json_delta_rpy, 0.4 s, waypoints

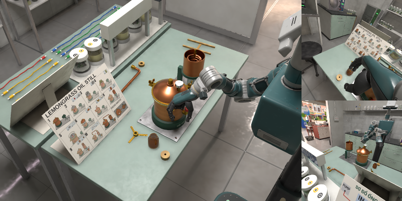R 393 99 265, -14 23 -96, 91 42 -4, 47, tips 15 16 125, 24 78 126, 6 78 126, -10 40 66, -21 39 59. Base. Camera -18 828 1250, 42 -54 -73, -80 -61 -1

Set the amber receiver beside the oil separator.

{"arm": {"position": {"x": 28.0, "y": 42.8, "z": -62.3}, "rotation": {"roll": 7.2, "pitch": -0.6, "yaw": -25.0}, "grip": 0.72, "thumb": {"thumb_x": 0.0, "thumb_y": -11.7, "thumb_z": 0.0}, "index": {"index_x": 0.0, "index_y": 10.5, "index_z": 0.0}, "middle": {"middle_x": 0.0, "middle_y": 11.0, "middle_z": -0.1}, "little": {"little_x": 0.2, "little_y": -0.1, "little_z": 0.0}}}
